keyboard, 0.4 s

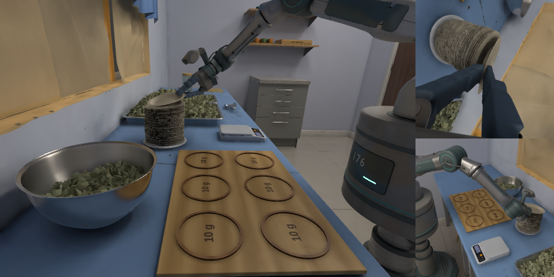R -108 147 952, -71 54 -46, -45 -84 -29, 4. Base. Camera 342, 1 33 94, 100 -3 0

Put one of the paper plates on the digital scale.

> d6 r38 w3 k7 j11 x3
